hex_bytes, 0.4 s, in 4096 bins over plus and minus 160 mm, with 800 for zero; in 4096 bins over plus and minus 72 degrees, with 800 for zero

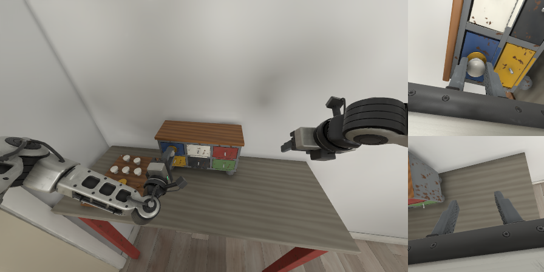R 282 291 306, 7 83 56, 99 0 -11, 62. L -128 380 375, 12 0 99, 6 100 -1, 29. Base. Camera 527, 0 62 79, 100 0 0

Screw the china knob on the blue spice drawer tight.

8008008008008008006E88037FC7F5804804804A60800800800
